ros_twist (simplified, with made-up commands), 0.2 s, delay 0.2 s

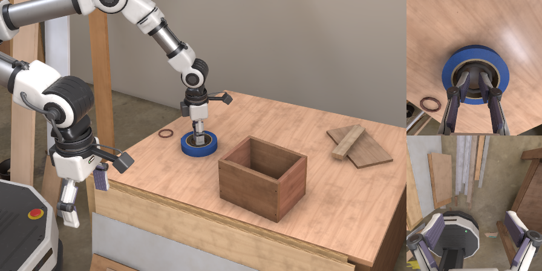R 680 -248 315, 0 0 -100, 0 -100 0, 96. L 620 421 29, 0 0 -100, 55 -84 0, 22. Camera 1198 -926 986, -32 77 -54, 93 35 -5

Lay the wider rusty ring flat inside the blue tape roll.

right_twist: {linear: {x: 0.000, y: 0.000, z: 0.000}, angular: {x: 0.00, y: 0.00, z: 0.00}}
right_gripper: {position: 0.096}
left_twist: {linear: {x: 0.000, y: 0.000, z: 0.000}, angular: {x: 0.00, y: 0.00, z: 0.00}}
left_gripper: {position: 0.022}
